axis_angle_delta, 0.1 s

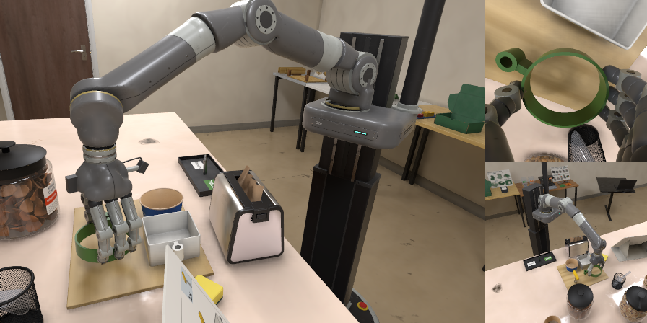R 768 -227 84, 4 -1 -100, 17 99 -1, 109, tips 0 -68 176, 30 56 178, 0 64 177, -30 57 178. Base. Camera 1087 339 527, -75 -53 -40, -59 80 6

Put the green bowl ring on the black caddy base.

position: -1.7 -0.2 3.5; rotation: -0.33 -0.94 0.10 4.9; gripper: 9.4; thumb: 0.0 2.5 0.0; index: 0.0 -1.2 -0.1; middle: 0.0 -1.9 0.0; ring: 0.0 -1.3 -0.1
base: 0.0 0.0 0.0
